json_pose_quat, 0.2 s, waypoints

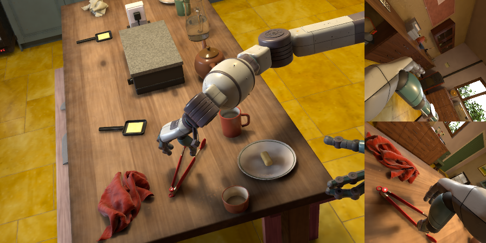R 1006 -94 82, -14 -22 -96, 85 -53 0, 64, tips 21 16 153, 30 100 155, 6 101 154. L 690 358 313, 92 -39 1, -39 -91 13, 119, tips 21 13 152, 30 -130 154, 6 -130 154. Camera 1119 1114 1153, -9 -78 -62, -96 23 -15
{"right": {"position": [1.006, -0.094, 0.082], "rotation": [0.066, 0.867, 0.480, -0.115], "gripper": 0.064, "thumb": [0.021, 0.016, 0.153], "index": [0.030, 0.100, 0.155], "middle": [0.006, 0.101, 0.154]}, "left": {"position": [0.690, 0.358, 0.313], "rotation": [0.186, 0.696, -0.096, 0.687], "gripper": 0.119, "thumb": [0.021, 0.013, 0.152], "index": [0.030, -0.130, 0.154], "middle": [0.006, -0.130, 0.154]}}

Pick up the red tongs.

{"right": {"position": [1.007, -0.094, 0.081], "rotation": [0.065, 0.868, 0.480, -0.114], "index": [0.030, 0.099, 0.155]}, "left": {"position": [0.691, 0.358, 0.313]}}
